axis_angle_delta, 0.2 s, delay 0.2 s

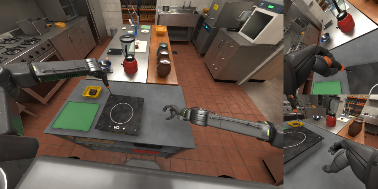R 417 -117 173, -10 51 -85, 98 21 1, 44, tips 13 11 105, 20 68 105, 6 68 105, -8 34 55, -18 33 50. L 580 307 266, -3 -1 -100, -92 -38 3, 25, tips 14 -19 104, 20 -57 105, 5 -58 106, -9 -36 47, -18 -35 43. Base. Head 6 51. Camera 129 9 722, 62 6 -78, 10 -99 0

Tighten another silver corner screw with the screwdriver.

right position: 0.0 0.0 0.0; rotation: 0.98 0.18 0.09 0.1; thumb: 0.0 0.0 0.0; index: 0.0 0.0 0.0; ring: 0.0 0.0 -0.1; little: 0.0 0.0 0.0
left position: 0.3 -0.3 0.3; rotation: 0.02 -0.01 1.00 48.0; gripper: 1.0; thumb: 0.2 -2.0 -0.5; index: -0.2 1.0 -0.3; middle: 0.0 0.9 -0.3; ring: 0.0 0.0 0.0; little: 0.0 0.0 0.0
base: 0.0 0.0 0.0
